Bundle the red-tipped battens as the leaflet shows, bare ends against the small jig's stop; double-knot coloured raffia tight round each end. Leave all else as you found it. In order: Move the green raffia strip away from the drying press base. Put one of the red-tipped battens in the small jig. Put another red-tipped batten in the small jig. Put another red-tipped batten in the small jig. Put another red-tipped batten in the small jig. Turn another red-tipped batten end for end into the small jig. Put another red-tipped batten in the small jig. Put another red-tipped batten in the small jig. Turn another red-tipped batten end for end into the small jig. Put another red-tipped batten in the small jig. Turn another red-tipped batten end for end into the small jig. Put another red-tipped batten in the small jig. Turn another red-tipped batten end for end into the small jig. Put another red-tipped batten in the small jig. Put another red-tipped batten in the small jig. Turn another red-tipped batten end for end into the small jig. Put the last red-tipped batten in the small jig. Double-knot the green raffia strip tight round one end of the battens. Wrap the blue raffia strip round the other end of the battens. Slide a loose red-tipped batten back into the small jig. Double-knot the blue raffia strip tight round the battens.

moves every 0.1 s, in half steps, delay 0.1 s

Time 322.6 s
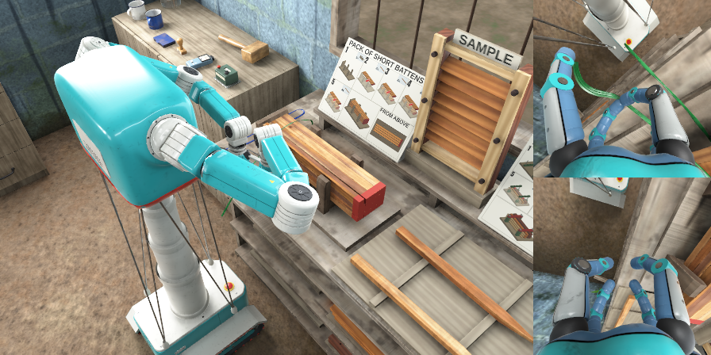C545 R488766504500600500599500513036t500475623i525500623m500524623r476500623e503705434 L453798545485598489439500579000t500505611i579500620m500495611r421500620e414733606

L489554478492500509500e499512471
L494524489
hold
L498498501500500500500
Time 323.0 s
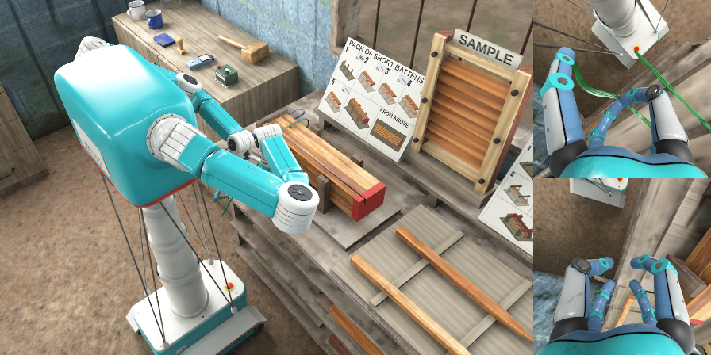C545 R488766504500600500599500513036t500475623i525500623m500524623r476500623e503705434 L451808541480597484439500579000t500505611i579500620m500495611r421500620e413737600

hold
hold
hold
Lt500497497i502500500m500505496r499500500
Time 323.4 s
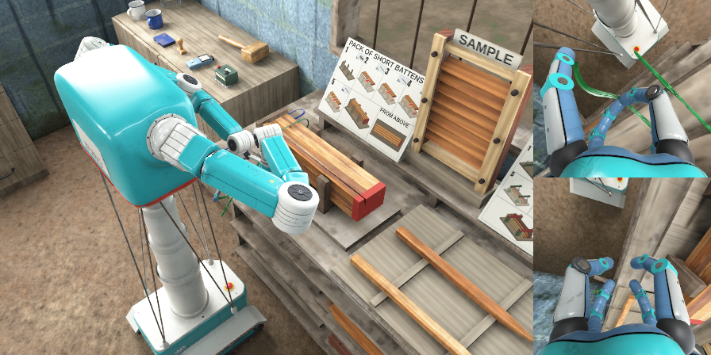C545 R488766504500600500599500513036t500475623i525500623m500524623r476500623e503705434 L451808541480597484439500579000t500505611i579500620m500495611r421500620e413737600

Lt500504499i508500496m500497498r493500497
Lt500513500i511500493m500488500r486500491
Lt500516500i511500492m500484500r487500491
Lt500513501i511500492r490500493
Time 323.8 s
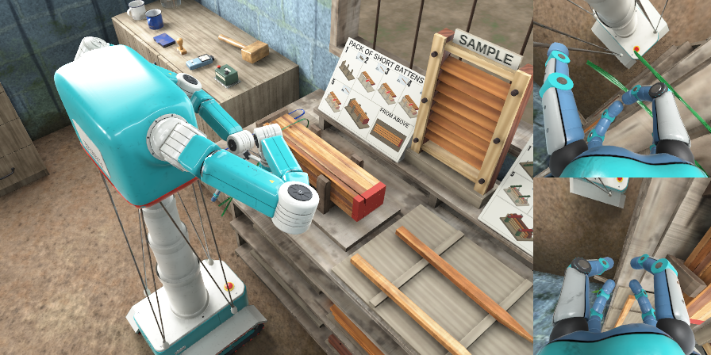C545 R488766504500600500599500513036t500475623i525500623m500524623r476500623e503705434 L451808541480597484439500579004t500509611i585500617m500492610r415500617e413737600

Lt500506500i508500494r493500495
hold
hold
hold
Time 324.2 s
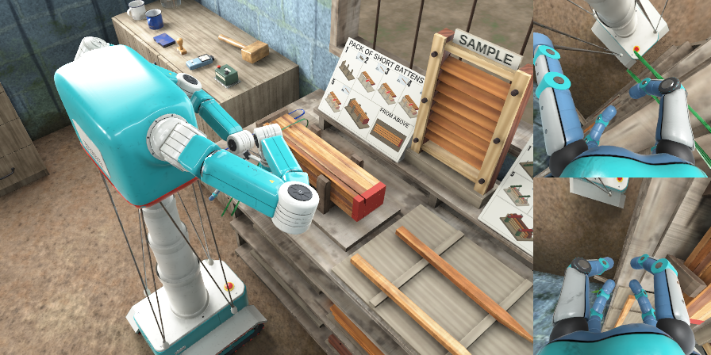C545 R488766504500600500599500513036t500475623i525500623m500524623r476500623e503705434 L451808542480597484439500579029t500521611i596500609m500479611r404500609e413737600

Li501500499
hold
hold
Lr498500498
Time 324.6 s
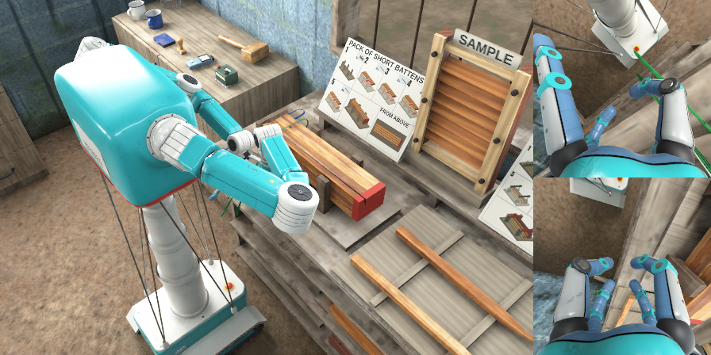C545 R488766504500600500599500513036t500475623i525500623m500524623r476500623e503705434 L451808542480597484439500579030t500522611i595500610m500479611r405500610e413737600

hold
hold
hold
hold
